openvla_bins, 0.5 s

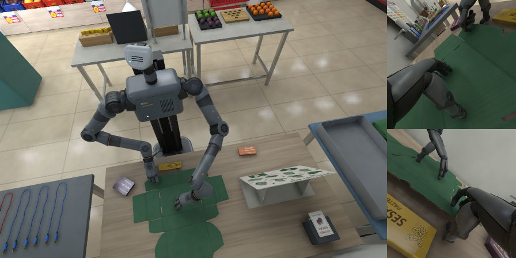R -240 327 1212, 10 77 63, 22 61 -77, 26, tips 17 17 107, 27 76 109, 6 44 75, -13 40 67. L -46 435 1129, 1 58 81, 97 -19 12, 96, tips 18 13 121, 29 -106 123, 6 -107 125, -18 -107 121. Base. Camera 1975, -4 -55 -83

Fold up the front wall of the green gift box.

139 138 114 120 130 127 69 128 128 128 128 128 128 128 128 128 128 128 128 128 128 128 128 128 128 232 127 128 129 128 128 128 128 127 128 128 128 128 128 128 128
